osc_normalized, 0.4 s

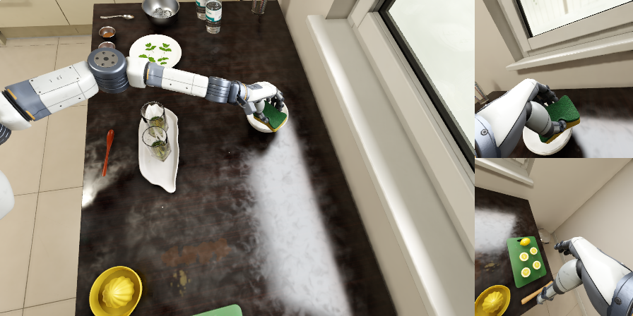R 529 18 373, 0 0 -100, 100 0 0, 96, tips 15 -12 123, 21 106 124, 4 106 125, -13 107 122, -28 104 102. L 476 710 132, 47 19 -86, -23 -92 -32, 41, tips 17 -14 125, 21 -70 126, 4 -70 125, -12 -66 122, -28 -66 109. Camera 584 231 774, -15 39 -91, 82 56 10

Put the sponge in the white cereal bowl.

[0.000, 0.000, 0.000, 0.000, 0.000, 0.000, -1.00, 0.000, 0.000, 0.000, 0.000, 0.000, 0.000, 0.000, 0.000, 0.000, 0.000, 0.000, 0.000, 0.000, 0.000, 0.000, -0.067, 0.176, 0.000, 0.038, -0.002, 0.068, 0.44, 0.000, 0.000, 0.000, 0.000, 0.000, 0.000, 0.000, 0.000, 0.000, 0.000, 0.000, 0.000, 0.000, 0.000, 0.000]
